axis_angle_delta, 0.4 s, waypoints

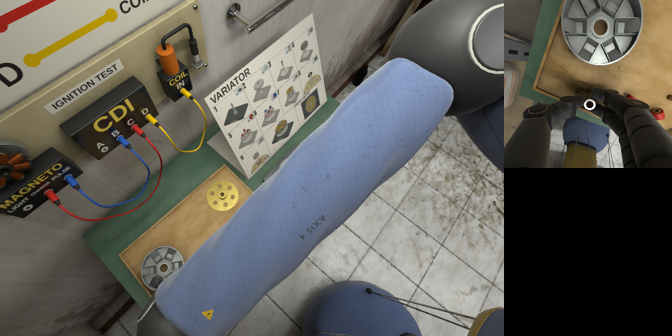R 697 236 38, 1 1 -100, 29 -96 0, 11, tips 0 -18 177, 15 14 178, -15 16 178. Base. Camera 643 140 750, 22 -32 -92, -77 -64 4

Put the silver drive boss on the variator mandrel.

position: 0.0 0.0 0.4; gripper: 0.0; thumb: 0.0 0.9 -0.3; index: 0.0 -0.5 -0.2; middle: 0.0 -0.6 -0.2
base: 0.0 0.0 0.0
